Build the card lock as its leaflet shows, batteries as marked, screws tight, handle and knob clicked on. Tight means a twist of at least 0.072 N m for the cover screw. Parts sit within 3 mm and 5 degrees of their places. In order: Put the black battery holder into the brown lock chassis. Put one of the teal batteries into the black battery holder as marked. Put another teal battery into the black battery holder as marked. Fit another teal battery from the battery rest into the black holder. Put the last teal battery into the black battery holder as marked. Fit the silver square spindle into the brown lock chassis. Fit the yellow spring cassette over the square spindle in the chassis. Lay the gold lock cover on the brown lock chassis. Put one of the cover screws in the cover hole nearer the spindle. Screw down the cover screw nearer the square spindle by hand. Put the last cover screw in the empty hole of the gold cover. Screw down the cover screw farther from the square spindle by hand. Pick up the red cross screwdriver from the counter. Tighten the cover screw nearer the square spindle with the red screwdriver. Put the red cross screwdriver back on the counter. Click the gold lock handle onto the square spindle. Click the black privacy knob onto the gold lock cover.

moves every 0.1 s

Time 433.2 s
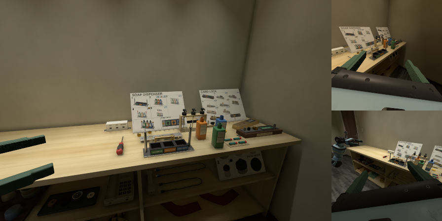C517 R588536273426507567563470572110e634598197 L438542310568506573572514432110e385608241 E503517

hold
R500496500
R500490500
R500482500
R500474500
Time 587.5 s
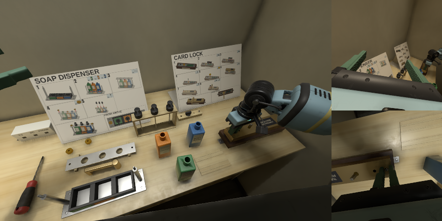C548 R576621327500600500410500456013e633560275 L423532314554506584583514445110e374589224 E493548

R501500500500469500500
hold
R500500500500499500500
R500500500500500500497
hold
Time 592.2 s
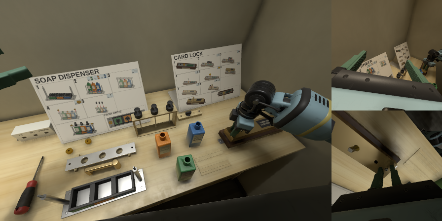C548 R576621327500600500465500406020e631569273 L423532314554506584583514445110e374589224 E493548

R500488501
R495485506500494500500
R489488516500484500503
R483495525500474500500
R478501532500467499500
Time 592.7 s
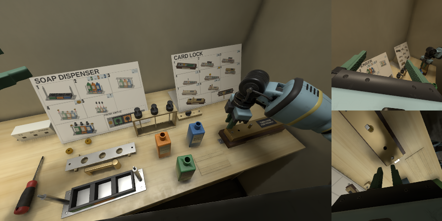C548 R571616333499600500488500401023e626569279 L423532314554506584583514445110e374589224 E493548

R476504535500464499500
R475504535500464500500
R475504535501464500500
R475504536501463500500
R476504536500463500500
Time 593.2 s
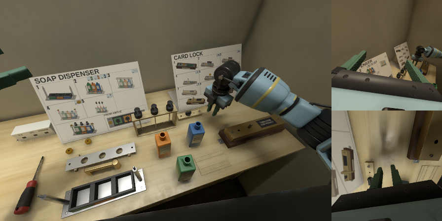C548 R558618352500600499554499416023e607570294 L423532314554506584583514445110e374589224 E493548

R475504536501463500500
R479507531501468500500
R486512522501478500500
R493515512501488500500
R497515505
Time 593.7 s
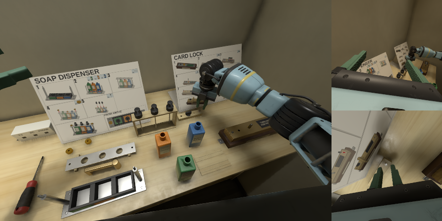C548 R548623366501600499588499452023e591568302 L423532314554506584583514445110e374589224 E493548

R499510501
R500504500
hold
hold
R501504500500500501500
R501509501
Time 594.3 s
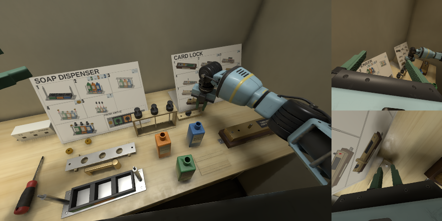C548 R548626367500600500588500453023e590570302 L423532314554506584583514445110e374589224 E493548

R501512501
R500513500500499500500
R500511500
R500507500500500500497
R500503500
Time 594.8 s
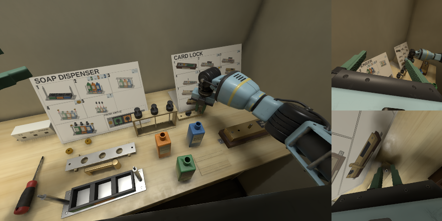C548 R548632367500600500588500453020e589572302 L423532314554506584583514445110e374589224 E493548

R500501500500500500497
hold
R500501500500500500497
hold
R500501500500500500497
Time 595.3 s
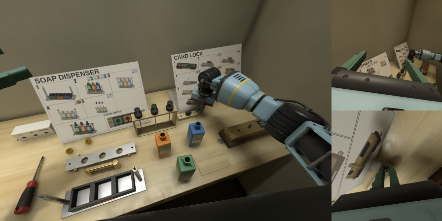C548 R548632367500600500588500453014e589572302 L423532314554506584583514445110e374589224 E493548

hold
R500501500500500500497
hold
hold
hold
R500500500500500500497
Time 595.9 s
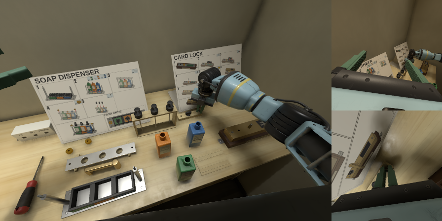C548 R548632367500600500588500453008e589572302 L423532314554506584583514445110e374589224 E493548

R500497500
R500491500
R502484499500498500500
R507480498500495500500
R523483495500484500500
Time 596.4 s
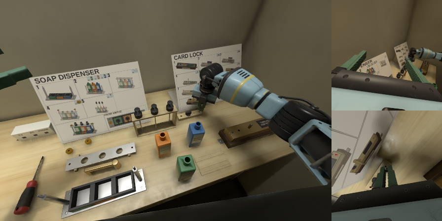C548 R550626366500600500590500457008e592569302 L423532314554506584583514445110e374589224 E493548

R537488492500472500500
R545491490499466500500
R548492489499464500500
R549492488500463500500
R548492488500463500500
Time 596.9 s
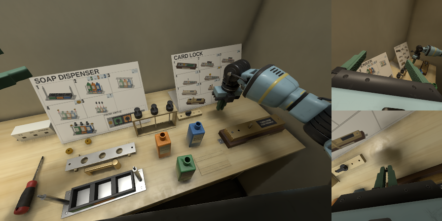C548 R573621361500600500598500518008e611565294 L423532314555506584583514445110e374589224 E493548

R548492488499464500500
R547493488499464500500
R549493489500463500500
R549492489500463500500
R548492488499464500500
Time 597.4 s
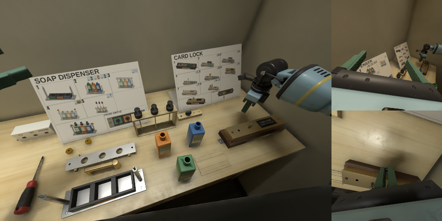C548 R601616355500600500563500577008e627560282 L423532314555506584583514445110e374589224 E493548

R547492488499464500500
R548492489500463500500
R548492489500463500500
R549492488500463500500
R545493489500465500500
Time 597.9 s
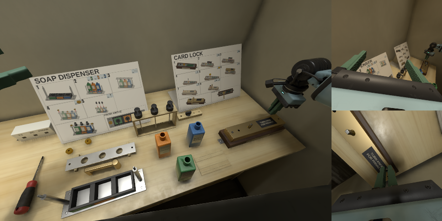C548 R627612348500600500499500600008e636555272 L423532314555506584583514445110e374589224 E493548

R534502492499474500500
R522510495499483500500
R510513498500492500500
R503511499
R500506500500500499500
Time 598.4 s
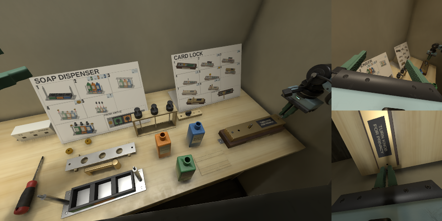C548 R638616346500600500471500596008e638555269 L423532314554506584583514445110e374589224 E493548

R499502500
hold
hold
R500502500
R499504501500500501500
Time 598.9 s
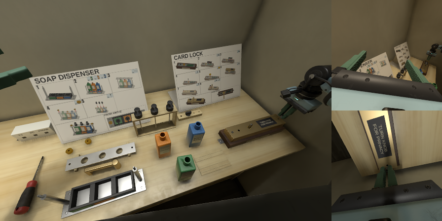C548 R638616346501600500471500596008e638555269 L423532314554506584583514445110e374589224 E493548

R498506501
R498506501
R499507501
R500507500
R501505500
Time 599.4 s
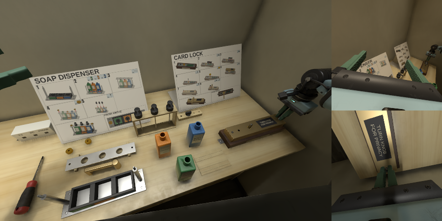C548 R637620346500600500471500596008e637556270 L423532314554506584583514445110e374589224 E493548

R501503500
hold
hold
hold
R500501500
R500502500501500500505
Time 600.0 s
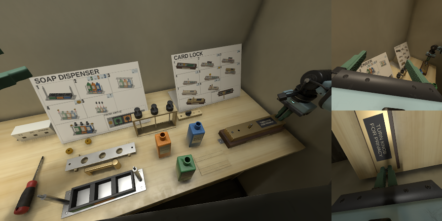C548 R637621346500600500471500596008e637557270 L423532314554506584583514445110e374589224 E493548

hold
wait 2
R500500500
hold
R501499501500496500500
R501499501500479500500
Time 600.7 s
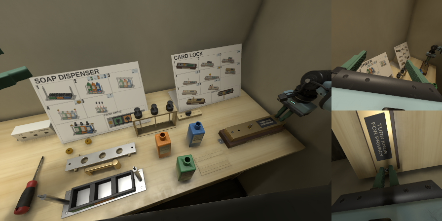C548 R638621346500600500464499593013e637557270 L423532314554506584583514445110e374589224 E493548

R500500500500461500500
R500500500500453500500
R500500500500452500500e500496501
R500500500500452500500
R501500500500459500497
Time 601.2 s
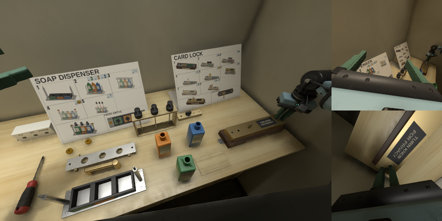C548 R638621347499600500405499532011e637556270 L423532314554506584583514445110e374589224 E493548

R501501500500494500500
R500500500500532500497
R499500500500549500500
R499500500500552500500
R499500500499552500500
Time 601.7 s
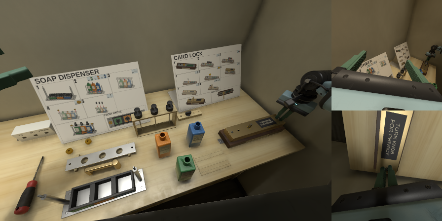C548 R638621347500600501445499583008e637556270 L423532314554506584583514445110e374589224 E493548

R499500500499553500500
R499500500500552500500
R499500500501552500500
R499500500500552500500
R499500501500552500500e500497501
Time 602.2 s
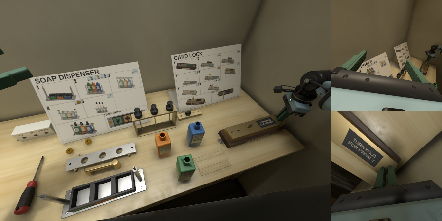C548 R638621346500600500531500595008e637557270 L423532314554506584583514445110e374589224 E493548

R499500501500552500500
R499500501500552500500
R499500501501553500500
R499500501501545500505
R499500501500507500500
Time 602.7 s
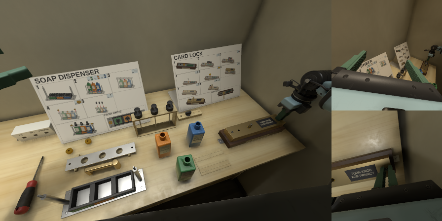C548 R638621346500600500596500529013e637557270 L423532314554506584583514445110e374589224 E493548

R500500501500468500500
R501500500500451500500
R501500500500448500500
R500500500500448501500
R500500500500448501500
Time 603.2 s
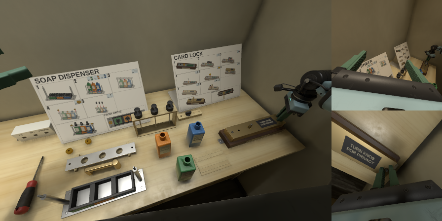C548 R638621346500600500544500590013e637557270 L423532314554506584583514445110e374589224 E493548

R500500500500448500500
R500499500501448500500
R500500500500447500500
R500500500500448500500
R500500500500448500500e500497502
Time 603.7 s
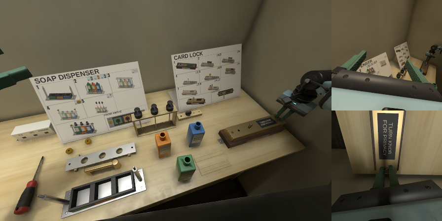C548 R638621346500600500448500585013e637557270 L423532314554506584583514445110e374589224 E493548

R500500500500448500500
R500500500500449500500
R500500500500455500497
R500500500500491500500
R500500500500532500497
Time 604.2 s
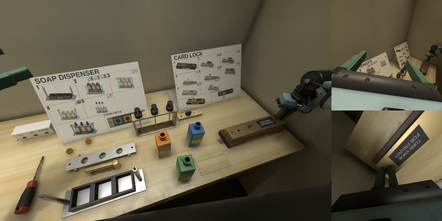C548 R638621347500600500407500538009e637556270 L423532314554506584583514445110e374589224 E493548

R500500500500550500500
R500500500500552500500
R499500500500552500500
R499500500500552500500
R499500500500552500500e500497501
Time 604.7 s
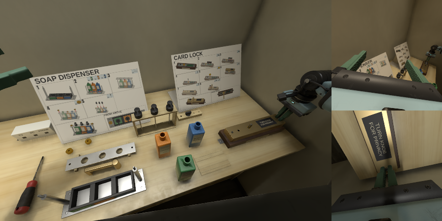C548 R638621346500600500482500598008e637557270 L423532314554506584583514445110e374589224 E493548

R499500500500552500500
R499500500500552500500
R499500500500552500500
R499500501500552501500
R499500501500551500500
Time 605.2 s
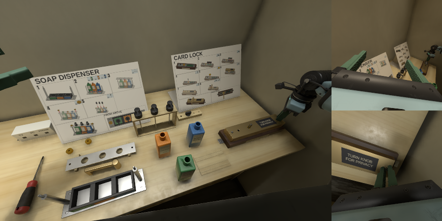C548 R638622346499600500573501568008e637557270 L423532314554506584583514445110e374589224 E493548

R499500501500552500500
R499500501501548500500
R500500501501531500500
hold
hold
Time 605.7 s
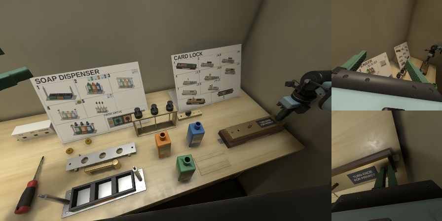C548 R638622346500600500598500518008e637557270 L423532314554506584583514445110e374589224 E493548

hold
R500500501500477500505
R500500501500455500500
R500500501500448500500
R500500500500447500500
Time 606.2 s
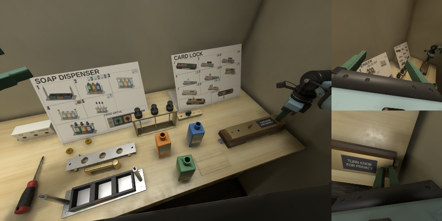C548 R638622347500600500568500573013e637558270 L423532314554506584583514445110e374589224 E493548

R500500499500448500500
R500500500500448500500
R500500500500447500500e501496500
R500500500500447500500
R500499500500448500500
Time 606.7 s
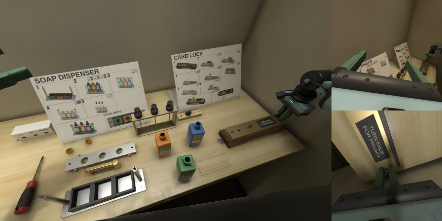C548 R638621346500600500475500597013e637556270 L423532314554506584583514445110e374589224 E493548

R500499500500449501500
R501500500500448501500
R501501500500448500500
R500500500500448500500
R499500500500455500497
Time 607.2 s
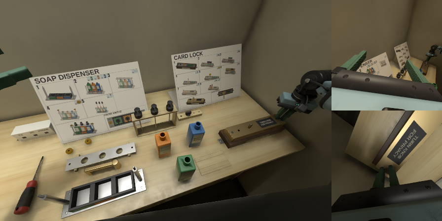C548 R638621346499600500406499533013e637556270 L423532314554506584583514445110e374589224 E493548

R500500500500492500500
R500500500500532500497
R500500500500549500497
R500500500500552500500
R500500500500553500500e500498501
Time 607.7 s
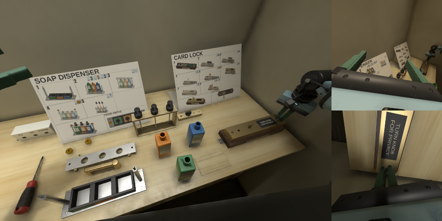C548 R638621346500600500444500583008e637557270 L423532314554506584583514445110e374589224 E493548

R499500500500553500500
R499500500500552500500
R499500500500552500500
R499500500500552500500
R499500500500553500500
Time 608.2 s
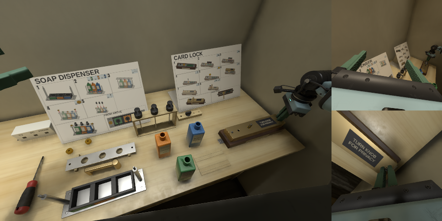C548 R638621346500600500541500591008e637557270 L423532314554506584583514445110e374589224 E493548

R499500501500552500500
R499500501500552500500
R499500501500552500500
R500500501500545500505
R500500501500508500500e500498500
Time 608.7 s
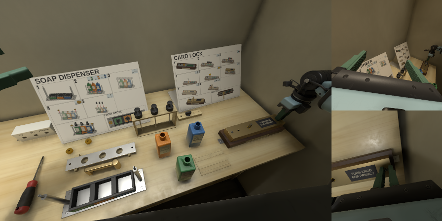C548 R638621347500600500596500530012e637558270 L423532314554506584583514445110e374589224 E493548

R500500500500468500500
R500500500500451500500
R500500500500448500500
R500500500500447500500
R500500500500447501500
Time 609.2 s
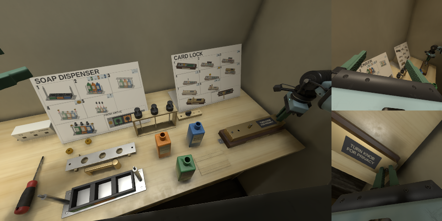C548 R638621347500600500544500590013e637557270 L423532314554506584583514445110e374589224 E493548

R500500500500448501500
R500500500500449500500
R500500500501448500500
R500500500500447500500
R500500500500448500500e500497502
